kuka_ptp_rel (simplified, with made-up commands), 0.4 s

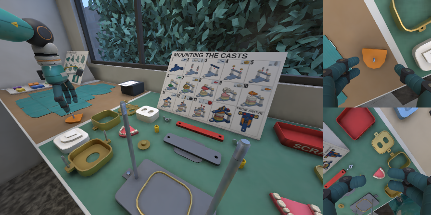R joints 67 100 -49 124 -74 90 22, 333 -360 1042, 0 0 -100, -93 -36 0, 34, tips 0 -27 130, 12 25 130, -12 25 131. L joints 80 55 -77 53 -86 78 -140, 588 370 880, 2 0 -100, -91 -42 -1, 63, tips 0 41 145, 12 -40 146, -12 -40 146. Torso joints 485. Base. Head 0 28. Camera 199 0 1070, 88 0 -47, 0 -100 0

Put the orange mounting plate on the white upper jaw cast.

R: PTP_REL {A1 -0.03, A2 0.10, A3 0.01, A4 0.04, A5 0.03, A6 -0.06, A7 -0.05}
R: GRIP(34.5)
L: PTP_REL {A1 -2.82, A2 -4.24, A3 -0.15, A4 -7.07, A5 -0.30, A6 -3.07, A7 -4.50}
L: GRIP(63.4)
